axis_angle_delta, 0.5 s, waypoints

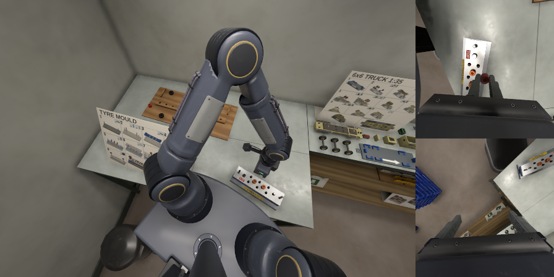R 331 -431 1157, 1 0 -100, 29 96 0, 110. L 328 -22 902, 0 0 -100, 100 8 0, 19. Base. Head 35 61. Camera 26 35 1577, 39 27 -88, 57 -82 0

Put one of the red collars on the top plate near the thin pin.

right position: 0.0 0.0 0.0
left position: -2.8 -11.8 -0.5; rotation: -0.55 -0.81 -0.19 0.2; gripper: 0.0
base: 0.0 0.0 0.0
head: -0.1 -0.1
